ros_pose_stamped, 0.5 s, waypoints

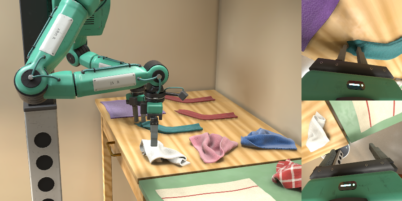R 223 -458 309, -2 1 -100, -25 -97 0, 110. L 312 96 163, 5 -8 -100, 58 -81 9, 32. Base. Camera -136 -1748 846, 25 92 -30, 97 -26 0
right_pose: {position: {x: 0.2231, y: -0.4578, z: 0.3094}, orientation: {x: -0.992, y: 0.127, z: 0.012, w: 0.001}}
right_gripper: {position: 0.1100}
left_pose: {position: {x: 0.3121, y: 0.0960, z: 0.1627}, orientation: {x: 0.951, y: 0.305, z: 0.012, w: 0.044}}
left_gripper: {position: 0.0323}
base: {forward: 0.0000, left: 0.0000, turn_left: 0.000}

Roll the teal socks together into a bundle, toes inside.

right_pose: {position: {x: 0.2229, y: -0.4576, z: 0.3096}, orientation: {x: -0.992, y: 0.127, z: 0.012, w: 0.001}}
left_pose: {position: {x: 0.3121, y: 0.0966, z: 0.1567}, orientation: {x: 0.951, y: 0.305, z: 0.012, w: 0.044}}
base: {forward: 0.0001, left: 0.0000, turn_left: 0.000}
